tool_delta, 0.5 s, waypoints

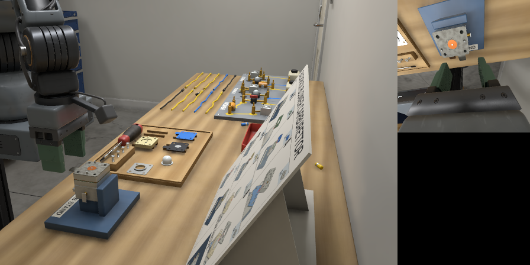R -233 286 614, 0 100 0, -25 0 -97, 56. Base. Camera 1221, 0 36 93, 100 -1 0

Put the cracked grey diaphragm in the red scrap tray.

R501499515500500500492 B500500500
